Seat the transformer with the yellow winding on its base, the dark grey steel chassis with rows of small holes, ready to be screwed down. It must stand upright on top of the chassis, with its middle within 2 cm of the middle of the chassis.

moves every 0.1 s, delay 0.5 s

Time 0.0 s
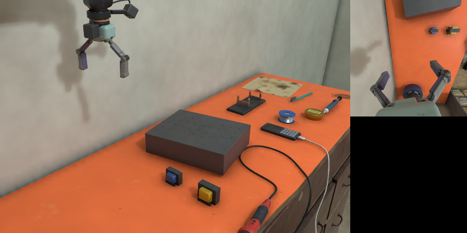C525 R462555420499600503591503458092e432487363

hold
R505503496501501499500
R513509490503502497500
R522516482506503495500
R531522476509505493500
R537526471511506491500
R540529470512506491500
R540530470512506491500
R540532471512507491500
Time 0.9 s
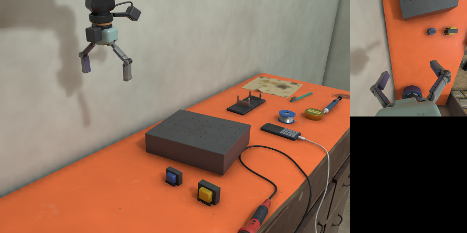C525 R465557418501600506590501456092e433487361

R541533473512507491500
R541534474512506491500
R541535477513506491500
R540537479513506492500
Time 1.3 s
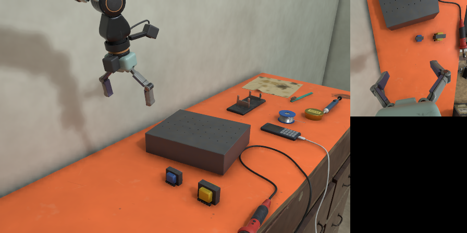C525 R478567408513597519587498450092e436486352

R540539484513506492500
R538541489513505492500
R532538497510504493500
R523533503507503496500
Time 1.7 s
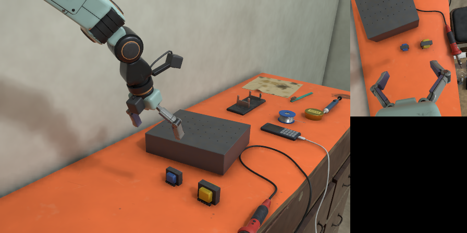C525 R493579398525591532582497443092e444489345

R514522505
R506511503
hold
R500500501
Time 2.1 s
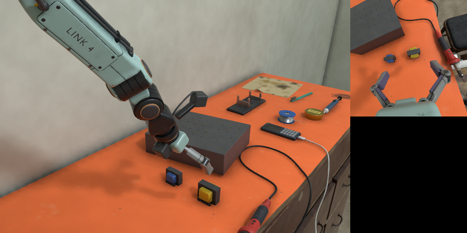C525 R508594392537582544578499437092e456500339

hold
hold
hold
R504509505500500499492
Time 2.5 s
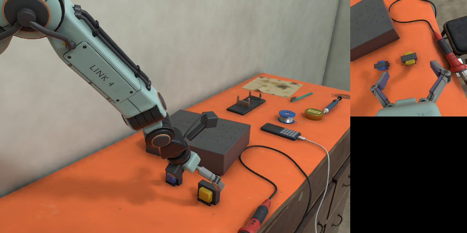C525 R513601393540579547576500435092e463509338

R509518509500500499483
R512527514
R513529514
R511525513
R509518509
R505510506
hold
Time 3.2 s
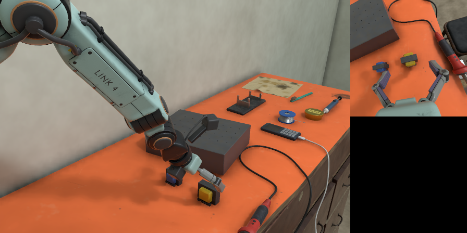C525 R514604395540579547576500435082e465512340

hold
R500500500500500500460
R500500500500500500460
R500500500500500500460
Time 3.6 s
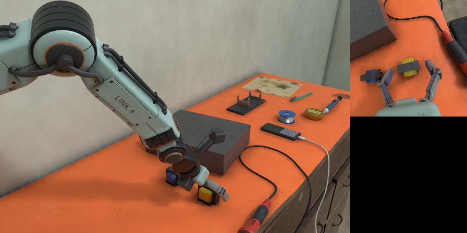C525 R518614400540579547576500435075e469522344

R500500500501500500460
R500500500501500500460
R500500500500500500490
R500500500500500500490
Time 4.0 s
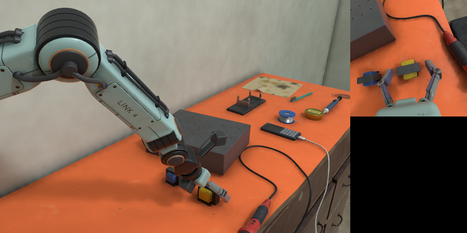C525 R519615400540579547576499435075e469523345

R500500500500500500490
hold
hold
hold
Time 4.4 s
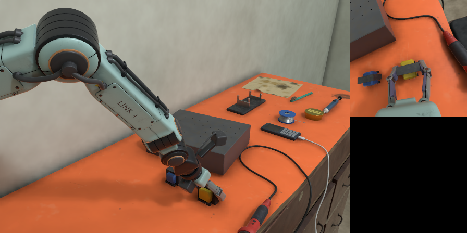C525 R519615400540579547576500435047e469523344

hold
R500490501
R500478504
R500464513500499500500
R499456524500498500500
R498457537500496500500
R497464547500495500500
R497473555500494500500
R497479559500494500500
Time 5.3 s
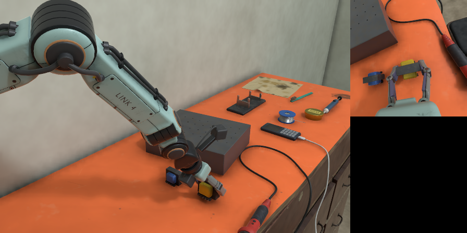C525 R519610401540579547576500435047e469521344

R497485561500494500500
R497490561500494499500
R497496561500494499500
R497499558500495499500
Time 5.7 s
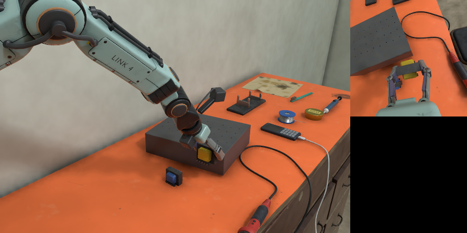C525 R518595415538579549580500439047e464513350

R498503549
R498506538
R499505522501499500500
R500502509
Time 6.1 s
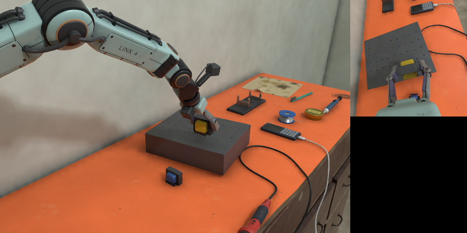C525 R518590438534579551584499446047e463518364

hold
hold
hold
R500506500
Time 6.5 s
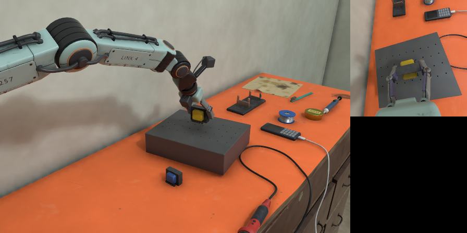C525 R517592455532579552586499449047e459531379

R500513500
R500516500499500499500
R500513499
R500510499
R500507500
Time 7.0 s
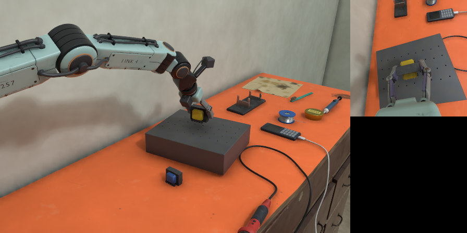C525 R517592456532578553586500450047e459533381

R501504500
R500501500
hold
hold
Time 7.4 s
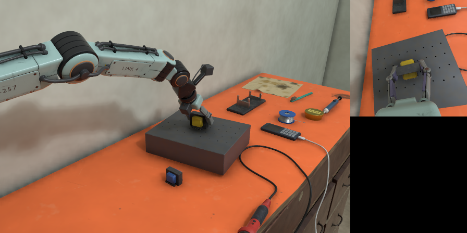C525 R517598456532579553586498450047e459536381

R500501500500500501524
hold
hold
hold
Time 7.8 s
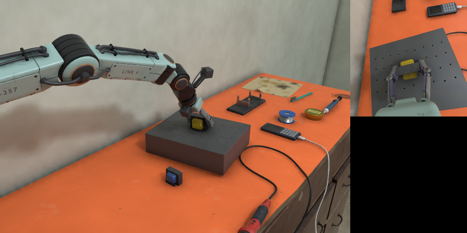C525 R517599456532579553586498450047e459537381

hold
hold
R499499499500501500513
R496491494
R493480487500500500520
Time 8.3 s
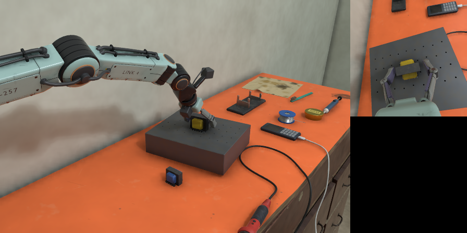C525 R517599456532579553586499450071e459538381

R488467478498500501500
R484460473496500502500
R484461474495500503500
R487469478495500503500
R492482487
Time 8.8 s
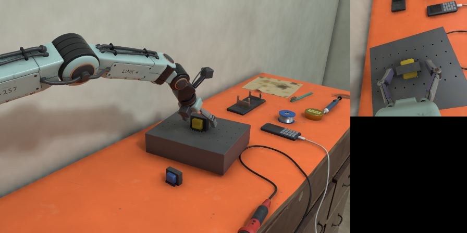C525 R516598456532579552586499449080e459536381

R496492494
hold
hold
hold
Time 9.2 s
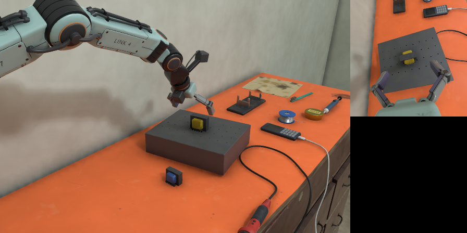C525 R511585447531581550586499449092e459519372

hold
hold
hold
hold
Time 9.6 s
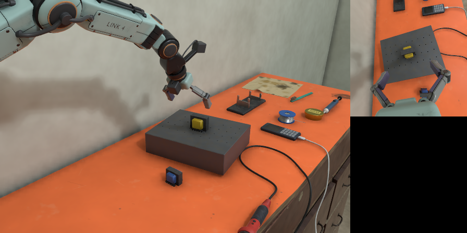C525 R509581444529583548586499449092e457514369

hold
hold
hold
hold
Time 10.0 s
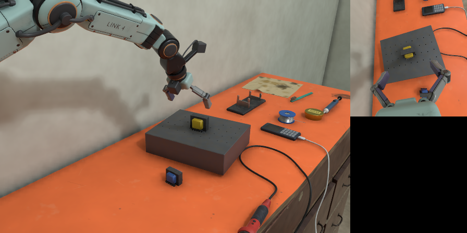C525 R509581444529583547586499449092e457514369

hold
hold
hold
hold
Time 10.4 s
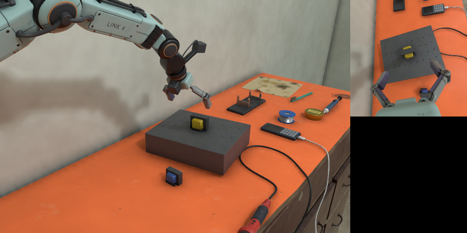C525 R509581444529583547586499449092e457514369

done
